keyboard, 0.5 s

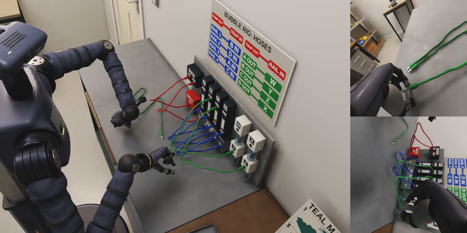R -11 982 699, 73 68 -7, 9 0 100, 11, tips 16 28 125, 16 65 126, 7 44 74, -10 40 67, -22 39 60. L -252 1132 1063, 9 99 13, 81 1 -58, 0, tips 18 -36 106, 19 -56 108, 7 -45 63, -10 -43 57, -22 -42 51. Base. Camera 1157, 0 71 71, 100 0 0

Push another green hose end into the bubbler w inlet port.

L> a16 s45 q15 middle 0 0 -1
